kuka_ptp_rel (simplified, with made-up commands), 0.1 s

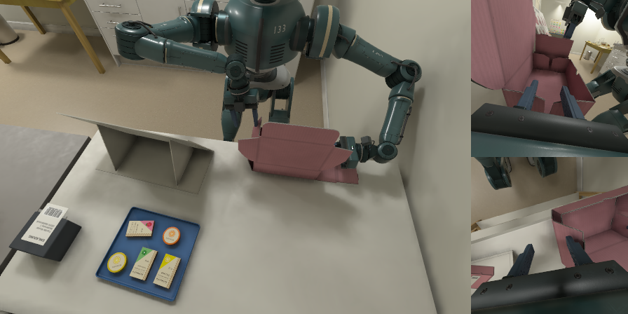R joints 108 26 -103 127 -92 67 -77, 341 -15 127, 18 20 -96, 1 98 21, 64. L joints 36 73 -58 90 161 -72 68, 394 255 77, 0 -98 -18, -100 1 -7, 45. Torso joints 330. Base. Camera 891 44 738, -54 -10 -83, -16 99 -1

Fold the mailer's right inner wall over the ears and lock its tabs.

R: PTP_REL {A1 0.39, A2 -1.97, A3 -0.01, A4 -0.56, A5 -0.59, A6 0.86, A7 1.59}
R: GRIP(63.8)
L: GRIP(47.4)
